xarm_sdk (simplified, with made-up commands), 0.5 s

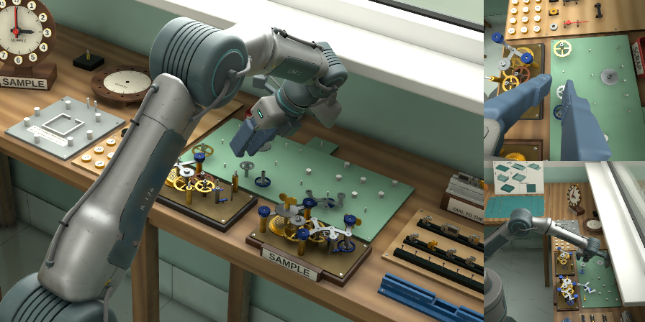R 663 -68 60, 9 52 -85, 84 -50 -22, 23. Base. Camera -617 -438 934, 79 24 -56, 32 -95 5
arm.set_servo_cartesian([663.2, -68.1, 59.9, -165.6, -28.7, 52.3])
arm.set_gripper_position(217)
base.move(0.0, 0.0, 0.0)

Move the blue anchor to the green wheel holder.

arm.set_servo_cartesian([571.6, -58.3, 73.4, -177.7, -6.3, 61.0])
base.move(0.0, -0.2, 0.0)
